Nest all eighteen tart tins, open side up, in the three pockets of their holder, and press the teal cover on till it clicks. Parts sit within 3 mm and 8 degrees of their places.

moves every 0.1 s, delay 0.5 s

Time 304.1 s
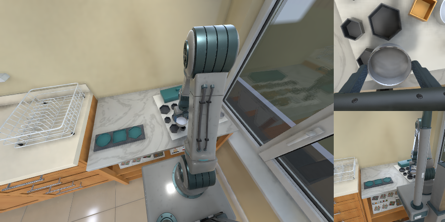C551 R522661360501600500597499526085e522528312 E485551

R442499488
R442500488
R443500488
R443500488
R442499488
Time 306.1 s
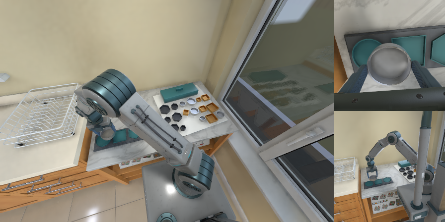C551 R401661335501600500597499526085e465548302 E485551

hold
hold
hold
R501506499
R502513499
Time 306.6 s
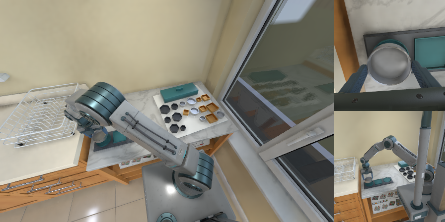C551 R391664333500600500597500526085e456556301 E485551

R502518499
R501517500
R501516500
R500514500
R500509500
hold
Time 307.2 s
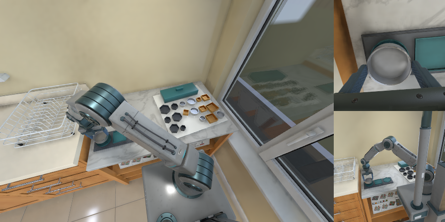C551 R391668333500600500596500526085e456557301 E485551

hold
R500500500500500500510
R500500500500500500508
hold
hold
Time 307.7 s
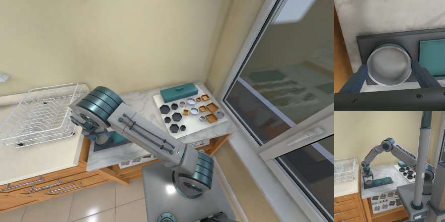C551 R391675333500600500597500526085e453561302 E485551

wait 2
R503490501
R508480504
R523479512
R538485521
R548492527
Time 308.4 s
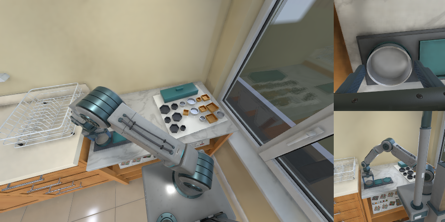C551 R391675333500600500597500526093e453561302 E485551

R550495528
R550498528
R550499528
R551500528
R551500528
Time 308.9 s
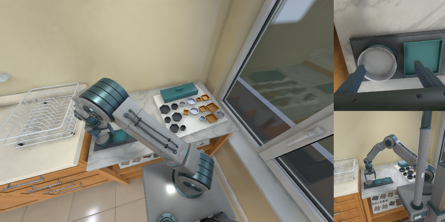C551 R400668338500600500597500526093e460553303 E485551

R550500528
R550500528
R550500528
R551500528
R550500528
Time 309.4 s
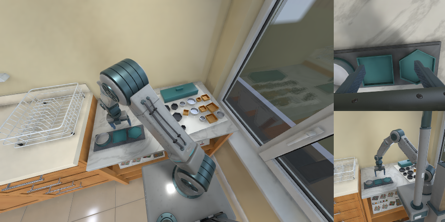C551 R426666352500600500596500526093e474545311 E485551

R550500527
R550500528
R551500528
R551500528
R550500528
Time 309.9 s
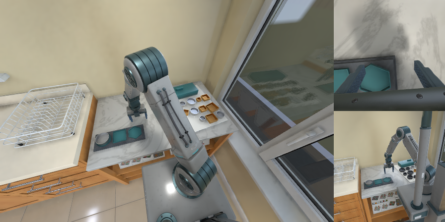C551 R453666367500600500597500526093e487541319 E485551

R550500528
R550500528
R550500527
R550500528
R550500528
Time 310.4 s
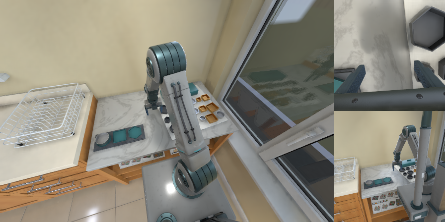C551 R479666381500600500597500526093e500541327 E485551

R550499528
R550500528
R551500528
R551500527
R550500527
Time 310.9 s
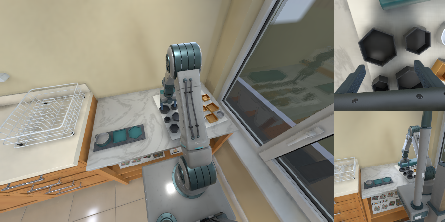C551 R505667396500600500597500526093e513544335 E485551

R549502528
R547505526
R537509520
R525510513
R511507507501500499500
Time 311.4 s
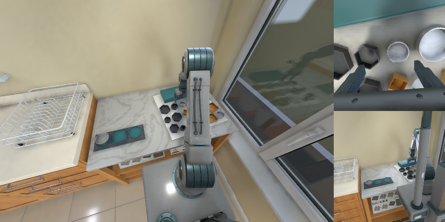C551 R532667410500600500597500526093e527550343 E485551

hold
R500500500
hold
R500501500500500500494
R499506499
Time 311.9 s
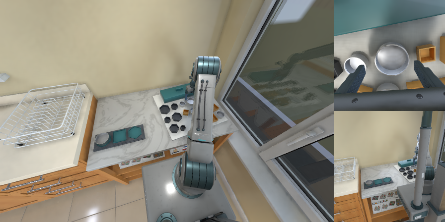C551 R553670422500600500596500526093e538561351 E485551

R498512497
R499515497
R500514499
R500509500
hold
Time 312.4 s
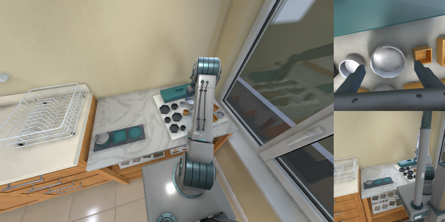C551 R554671422501600500596499526086e538561351 E485551

hold
hold
R500500500
R500500500500500500486
hold
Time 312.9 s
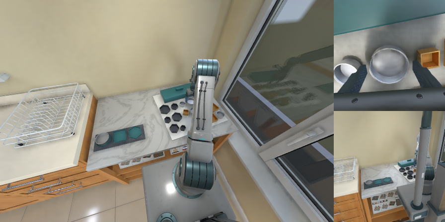C551 R553677422501600500596499526087e539564353 E485551

hold
hold
hold
R500500500500500500496
hold
hold
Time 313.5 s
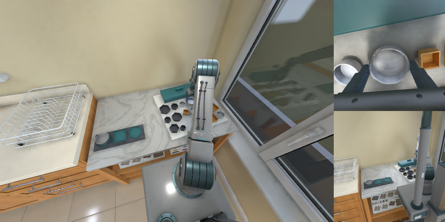C551 R553677422501600500596499526076e539564353 E485551

R500488500
R498476498
R487466492
R474464485
R461471479
R453483474
R449493472
R449497472
R449499472
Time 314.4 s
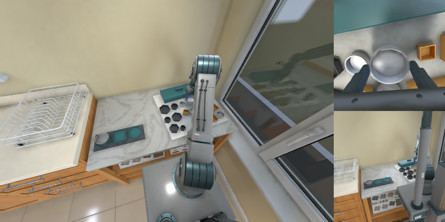C551 R550667420501600501596499526076e537559349 E485551

R448500472
R448500472
R448500471
R449500471
R449499471
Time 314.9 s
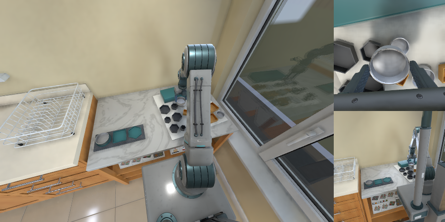C551 R525660406501600501597499526076e525545339 E485551

R449499472
R448500472
R448500472
R449500472
R449499472
